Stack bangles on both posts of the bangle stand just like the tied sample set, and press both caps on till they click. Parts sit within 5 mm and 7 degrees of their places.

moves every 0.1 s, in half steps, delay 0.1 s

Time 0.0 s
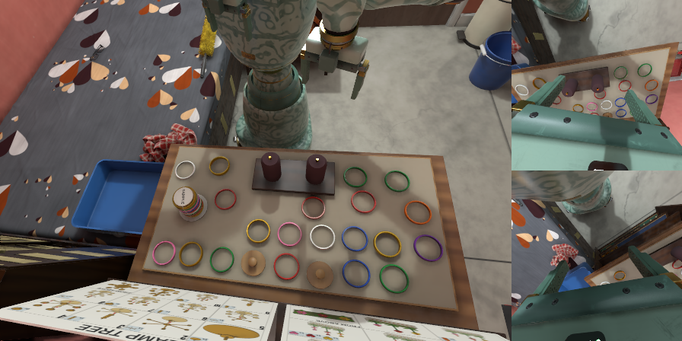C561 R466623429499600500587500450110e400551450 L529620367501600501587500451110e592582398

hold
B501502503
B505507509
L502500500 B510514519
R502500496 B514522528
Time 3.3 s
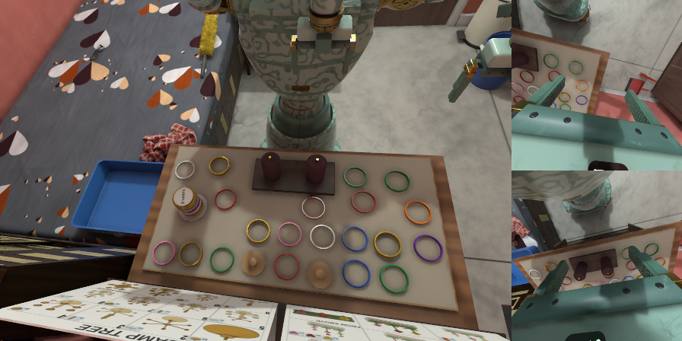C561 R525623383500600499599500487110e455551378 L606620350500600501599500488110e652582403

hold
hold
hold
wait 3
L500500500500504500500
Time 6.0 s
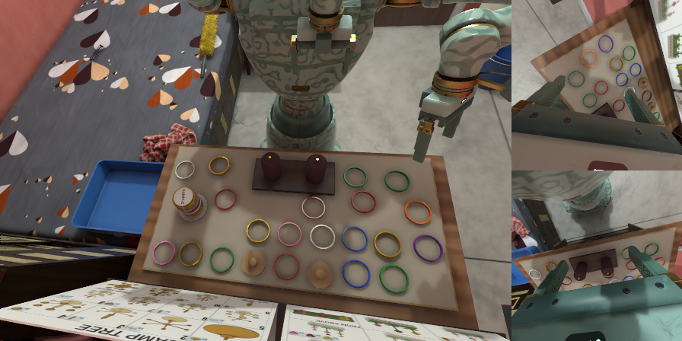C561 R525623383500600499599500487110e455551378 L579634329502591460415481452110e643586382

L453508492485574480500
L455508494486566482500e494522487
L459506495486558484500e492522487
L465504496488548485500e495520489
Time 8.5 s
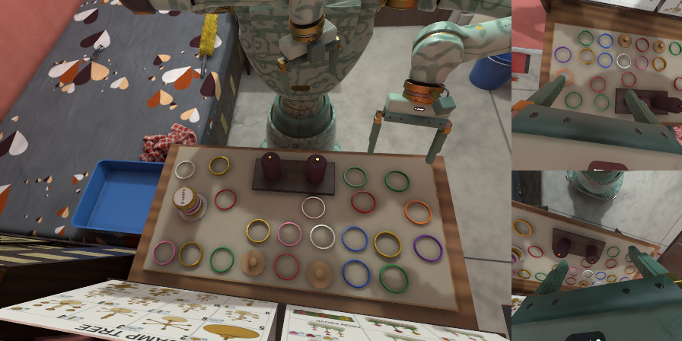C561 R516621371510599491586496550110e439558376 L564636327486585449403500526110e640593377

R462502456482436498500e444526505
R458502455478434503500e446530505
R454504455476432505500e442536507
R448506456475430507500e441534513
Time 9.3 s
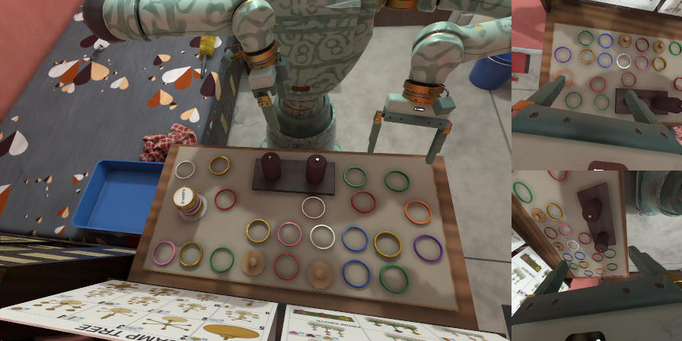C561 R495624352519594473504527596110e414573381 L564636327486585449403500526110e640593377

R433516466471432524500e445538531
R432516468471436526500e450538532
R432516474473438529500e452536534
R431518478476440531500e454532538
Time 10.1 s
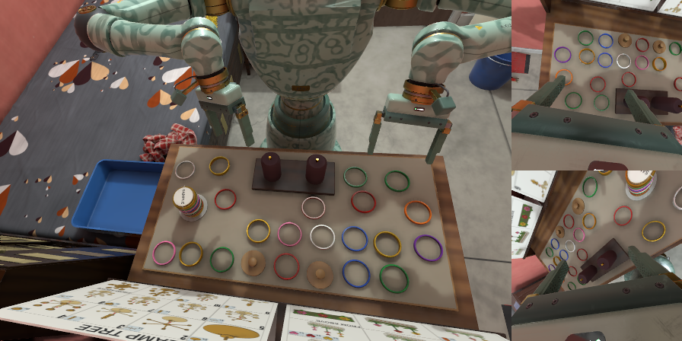C561 R467631342512588455419535547110e395587397 L564636327486585449403500526110e640593377

R443514495486456534500
R447512498488462532500
R452512500490466530500
R456510501491470527500
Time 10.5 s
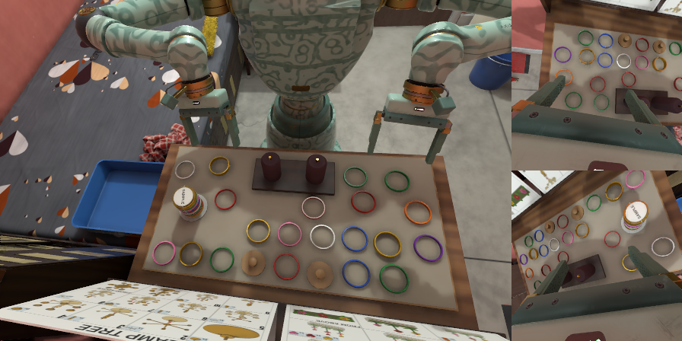C561 R456634341506586450403518518110e390591404 L564636327486585449403500526110e640593377

R462508503495474523500
R470506502497480521500
R476506501496484517500
R484504502498488512500
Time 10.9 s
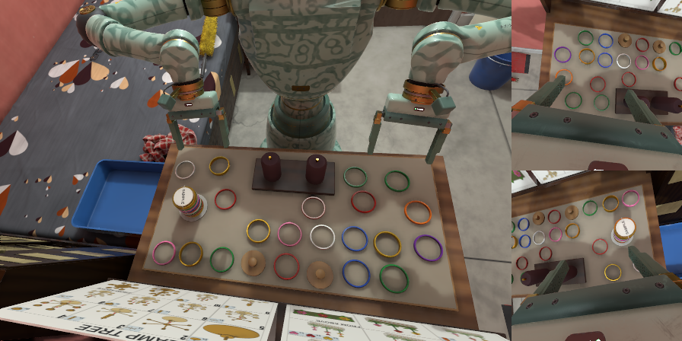C561 R449636341502585447400503502110e388593409 L564636327486585449403500526110e640593377

R490502503499494506500
R496500502
hold
R500498500500500500500
hold
R500500500
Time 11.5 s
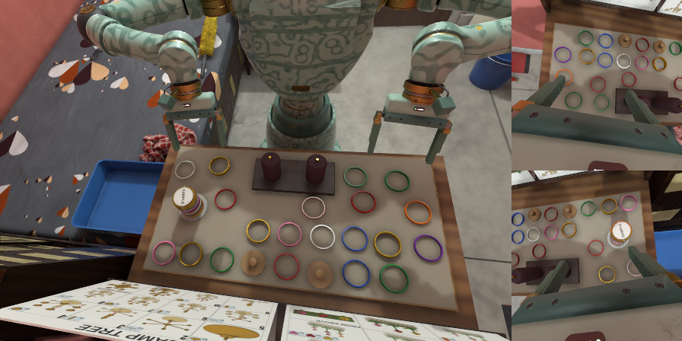C561 R448636342501585447400500499110e387593410 L564636327486585449403500526110e640593377

R500508500e500524496 L500508500e500528496
R500520500e499556492 L500520500e499558492
R500528500e499570490 L500528500502500500500e499570490
R500518500e501560492 L500518500e499558490
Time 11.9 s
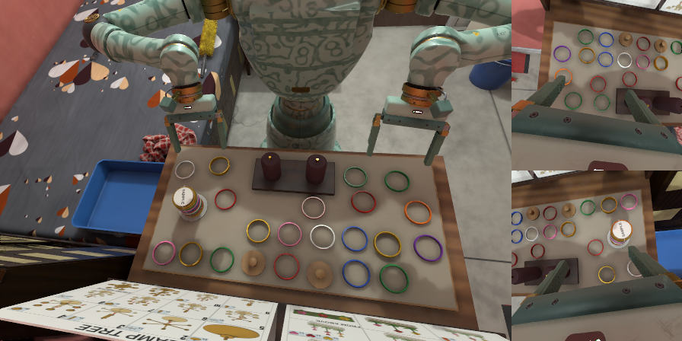C561 R448641341501585447400500499110e387603408 L564641326486585450403500526110e640602376

R500504502e501536494 Le498534496
L500498504498500500500
hold
hold
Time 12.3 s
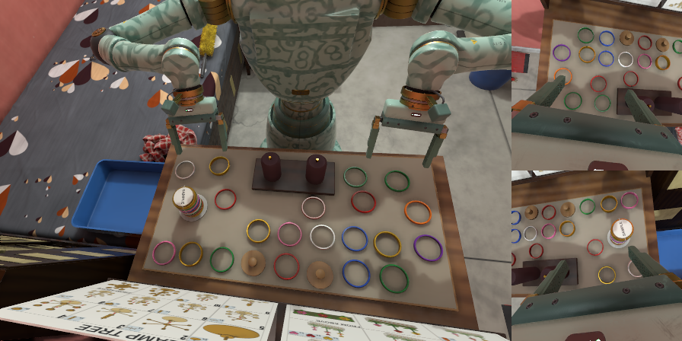C561 R448640342501585447400500499110e387607408 L564641327486585449403500526110e640606376

hold
R507488493500498500468 L499488494500498500468
R514482484498498500500 L500482486498494500500
R528504466496496500500 L502504469496486500500
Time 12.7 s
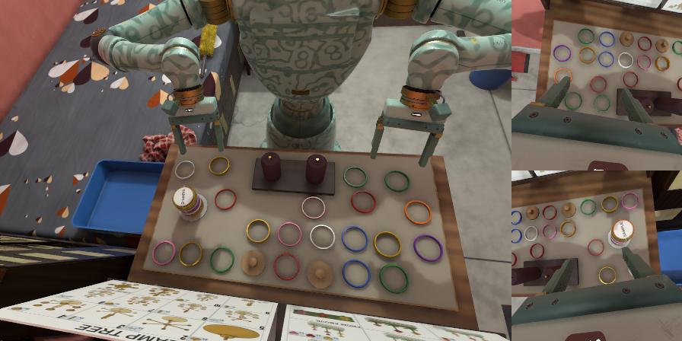C561 R450639339501584446400500498078e388606406 L564639325487584448403500523078e639606375

R538538451496494500500 L504536453496480500500
R549562438494492499500 L505560441494474501500
R552570433492492499500 L504570437492472501500
R554572433492492499500 L505572439492472501500
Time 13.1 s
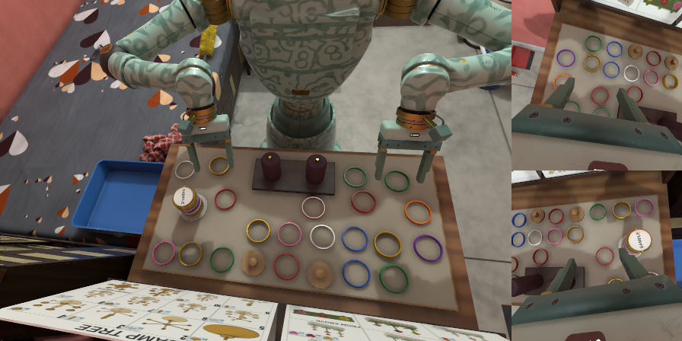C561 R460651326504582443400500493078e395615395 L565651312497582443400500505078e634612370

R554572433492492499500 L505572439492472501500
R556572433492492499500 L504574437492472501500
R556572433492492499500 L504574437492472499500
R556572433492492499500 L504572437492472499500
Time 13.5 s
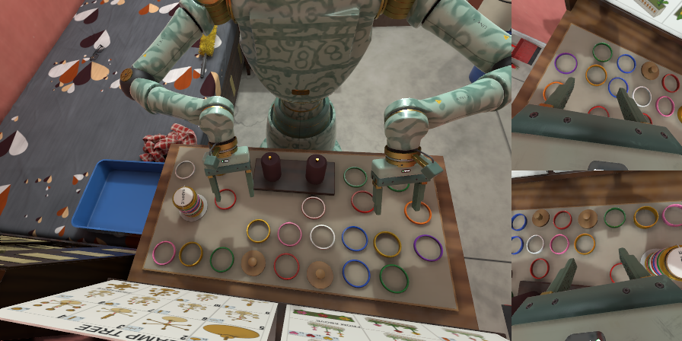C561 R470665313507580441401500488078e406626386 L566665301508580440401500487078e627620365

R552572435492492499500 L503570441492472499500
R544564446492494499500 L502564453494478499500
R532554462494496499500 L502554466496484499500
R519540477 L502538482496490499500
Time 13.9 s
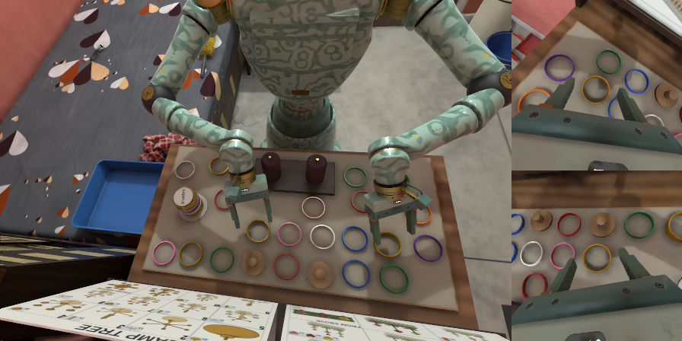C561 R479678301510578438401500483078e417634381 L566678290518578440404500471078e617627361

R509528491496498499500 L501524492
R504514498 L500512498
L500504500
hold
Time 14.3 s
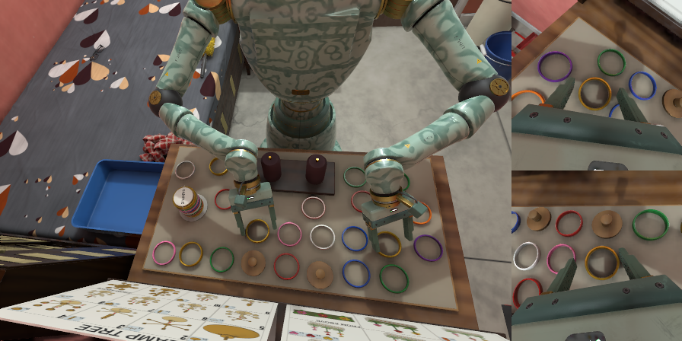C561 R480682300511577437402500482078e419636381 L566682289520577439405500469078e616629361

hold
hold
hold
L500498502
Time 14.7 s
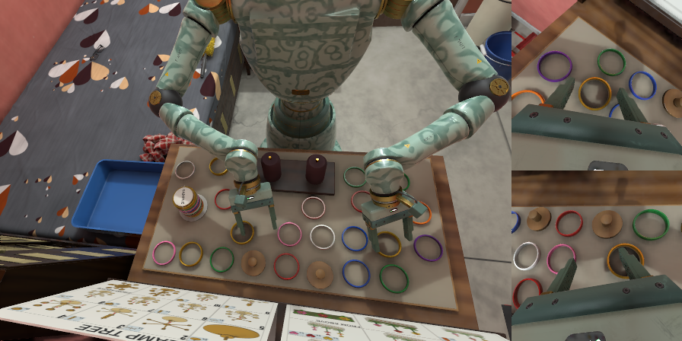C561 R480682300511577437402500482078e419636381 L566682289520577439405500469078e616629361

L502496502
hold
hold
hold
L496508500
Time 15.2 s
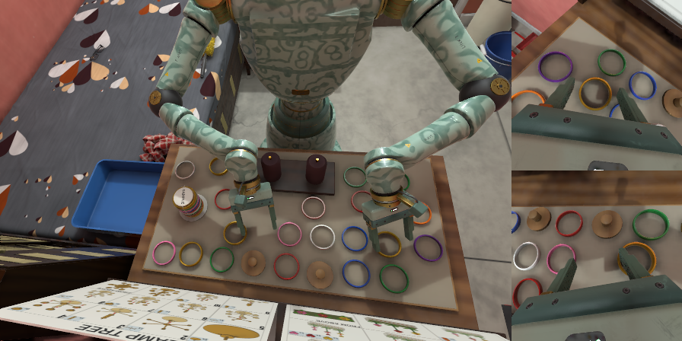C561 R480682300511577437402500482078e419636381 L567682289520577439405500470078e616629361

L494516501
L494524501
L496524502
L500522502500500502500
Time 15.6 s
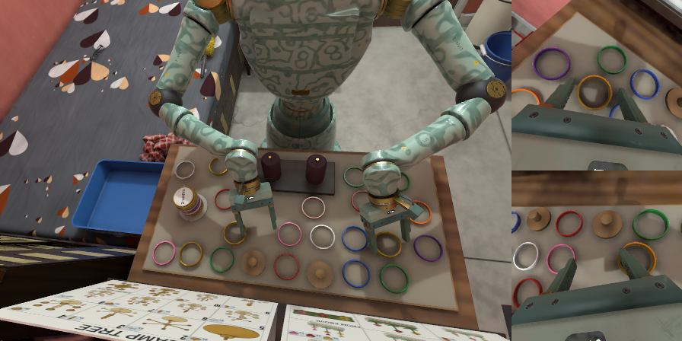C561 R480682300511577437402500483078e419636381 L566686289520577439405500469078e615631361

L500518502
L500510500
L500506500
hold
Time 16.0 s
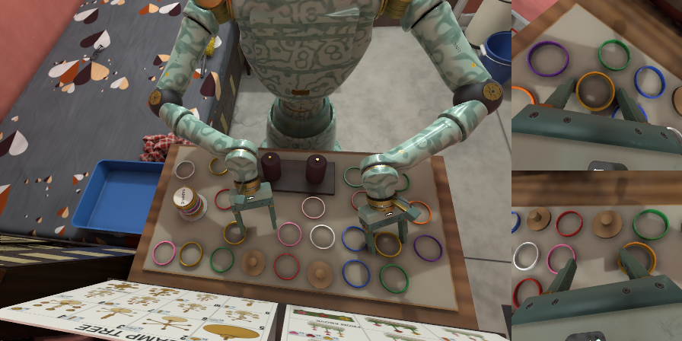C561 R480682300511576437402500482078e419636381 L566689289519577439405500469078e614632362

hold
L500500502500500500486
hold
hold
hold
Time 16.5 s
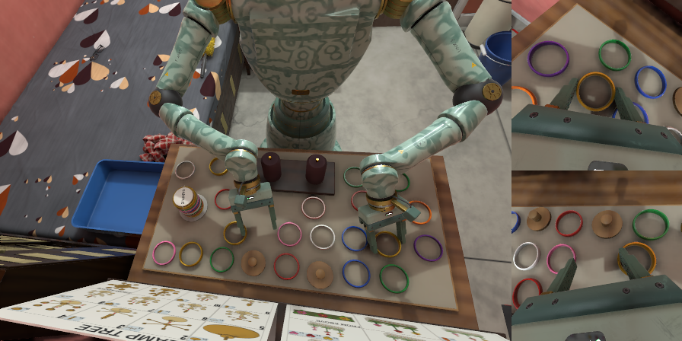C561 R480682300511577437402500482078e419636381 L566689289520577439405500469068e614632362

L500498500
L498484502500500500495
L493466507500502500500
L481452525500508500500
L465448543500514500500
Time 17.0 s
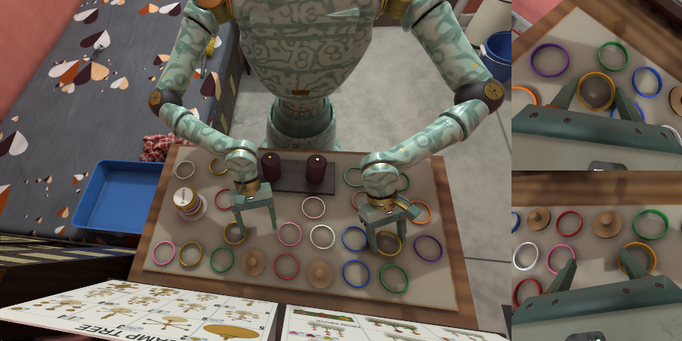C561 R480682300511577437402500482078e419636381 L565684290519577439404500470068e616630362

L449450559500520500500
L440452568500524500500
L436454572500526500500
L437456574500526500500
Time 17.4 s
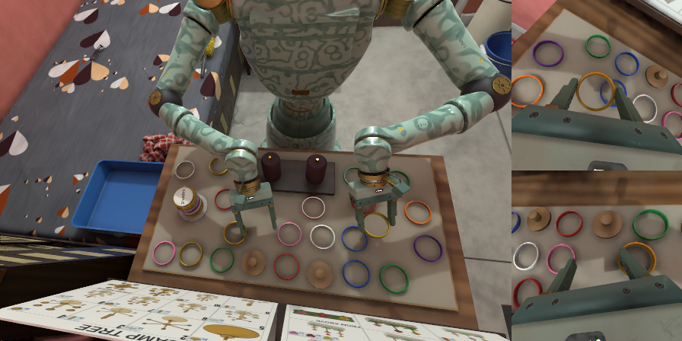C561 R480682300511577437402500482078e419636381 L554674303509577436401500485068e617628362

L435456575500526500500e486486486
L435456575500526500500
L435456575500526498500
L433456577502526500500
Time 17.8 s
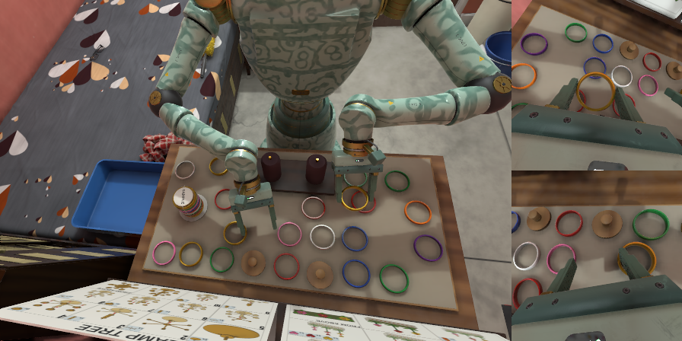C561 R480682300511577437402500483078e419636381 L541665318497576436400499504068e614626358

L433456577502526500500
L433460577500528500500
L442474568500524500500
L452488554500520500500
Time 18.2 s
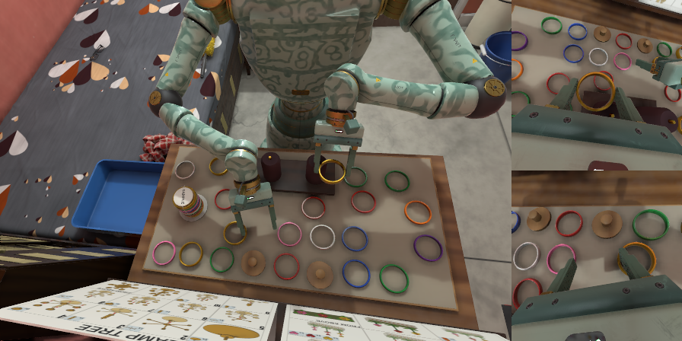C561 R480682300511576437402500483078e419636381 L526656335484576438403500525068e605623354

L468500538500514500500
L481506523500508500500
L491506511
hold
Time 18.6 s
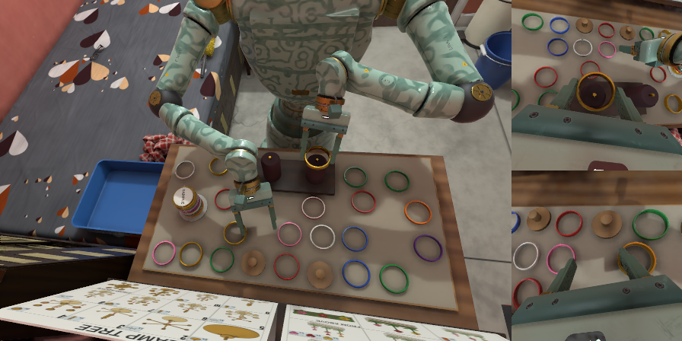C561 R480682300511577437402500482078e419636381 L521657340480576439405500531068e601624352

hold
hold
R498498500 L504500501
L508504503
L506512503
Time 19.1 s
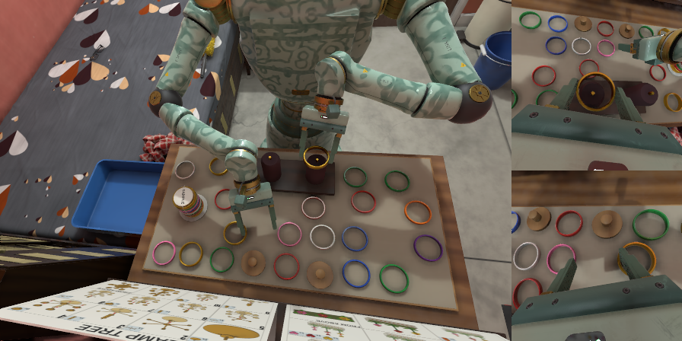C561 R480682300511577437402500482078e419636381 L522657340480577439405500531068e602624353

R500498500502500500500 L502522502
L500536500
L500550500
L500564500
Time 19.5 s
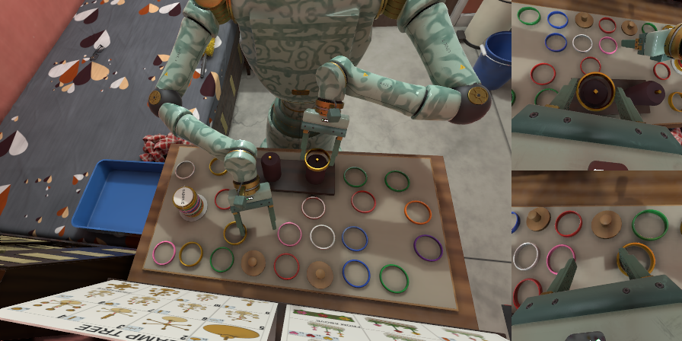C561 R480682300511577437402500482078e419635381 L522663341480577439405500531068e603629355

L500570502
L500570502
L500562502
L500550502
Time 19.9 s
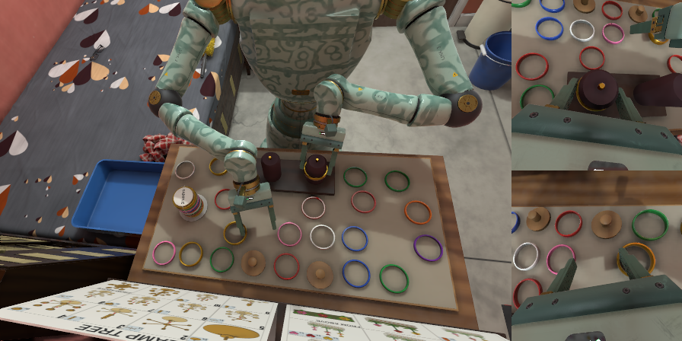C561 R480682300511577437402500482078e419635381 L522678341480577439405500531068e604637359

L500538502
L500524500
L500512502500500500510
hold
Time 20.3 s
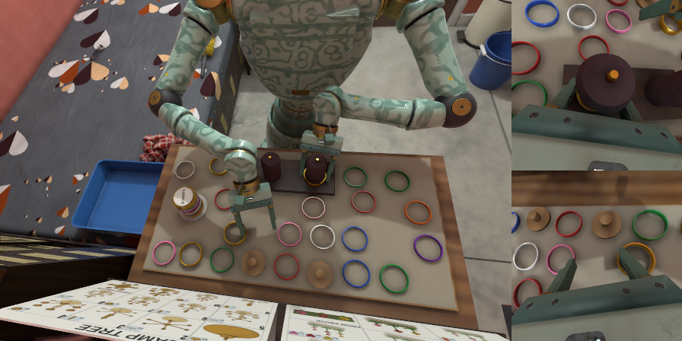C561 R480682300511577437402500482078e419635381 L522685341480577439405500531068e604639361

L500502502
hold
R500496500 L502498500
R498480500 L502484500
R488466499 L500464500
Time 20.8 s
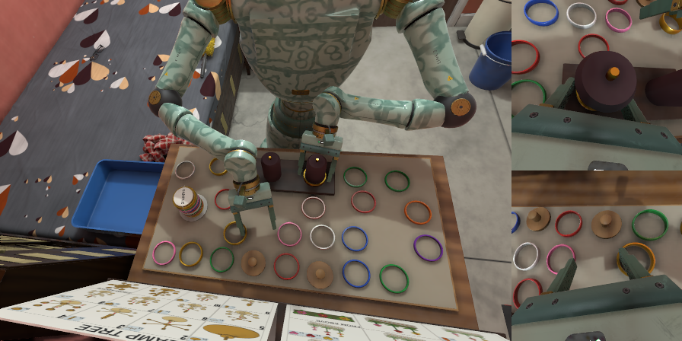C561 R480681300511577437402500482078e418635381 L522685341480577439405500531078e604639360

R460476499 L500440502
R431496496 L500424502
R421512496 L502410498
R433518496 L505400495502500500500
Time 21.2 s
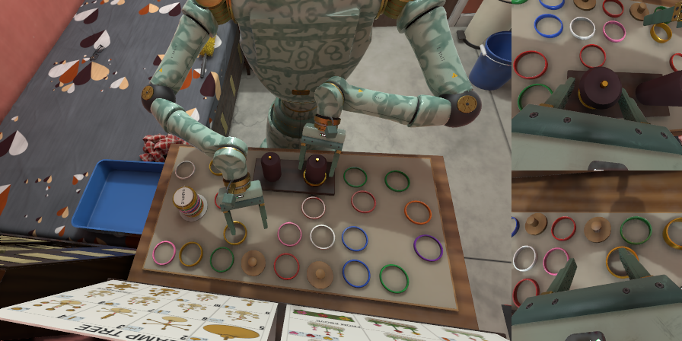C561 R470678299511577437402500483078e411632385 L522672341480577439405500531078e604633357

R460520499 L517400490504502498500
R482520500 L532410482508502497500
R494514503 L554444467512502497500
L571482455515504494500
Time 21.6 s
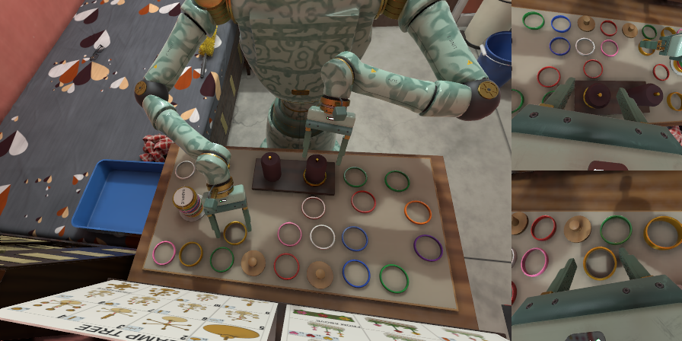C561 R462682299511577437402500482078e409633387 L527653338480579442405499532078e610620355

L577524452517504494500
R502498500 L573550455515504494500
L568566459513504494500
L564570462513504494500
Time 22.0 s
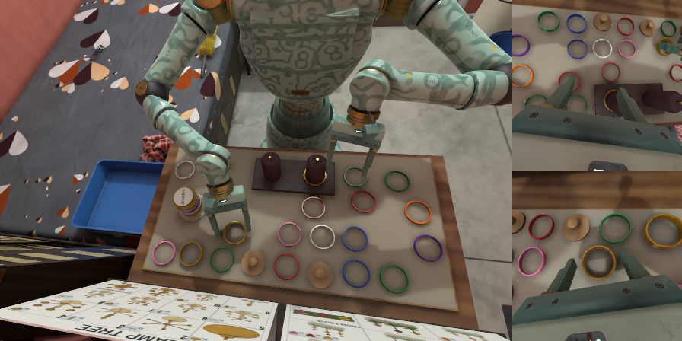C561 R462683299511577437402500482078e409633387 L542659328482586453406500535078e624623364

L558576465511504495500
L551578470510504497500
L532574482506502497500
L515562492
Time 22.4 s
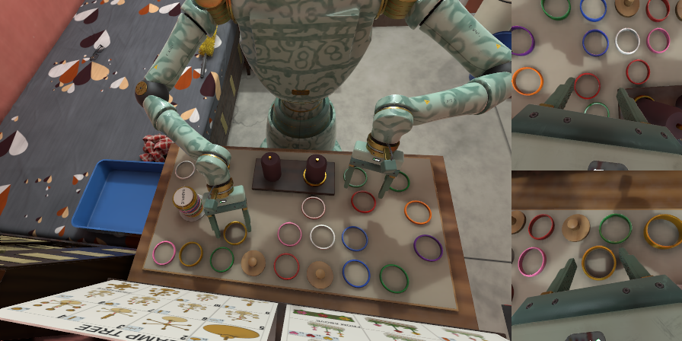C561 R462683299511577437402500482078e409633387 L554675321483591461407499538078e630627371

L502546500
L500528500
L500514502
hold
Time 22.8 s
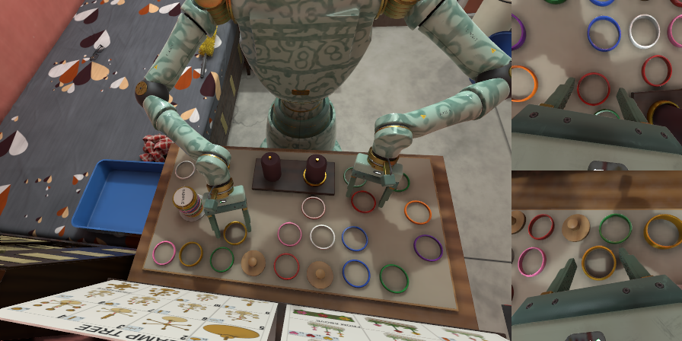C561 R462683299511577437402500482078e409633387 L555684320484591461407500538078e629631372

hold
hold
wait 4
R500508502
R500516502498500500500
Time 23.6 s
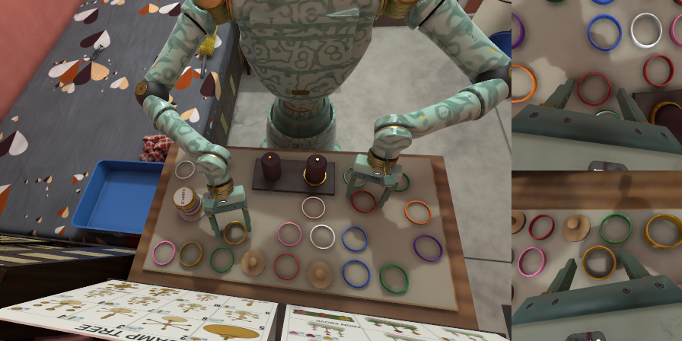C561 R462683299511577437402500482078e409633387 L555684320484591461407500538078e629631372

R502520502
R500518502
R500514502
R500508500
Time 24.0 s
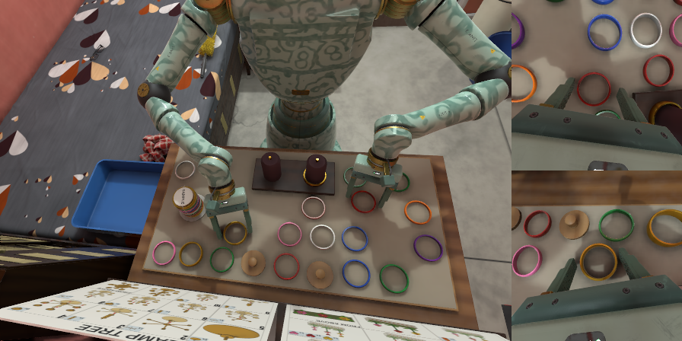C561 R462687299511577437402500482078e410635388 L555685320484591461407500538078e629631372

hold
hold
R500498502500502500486
hold
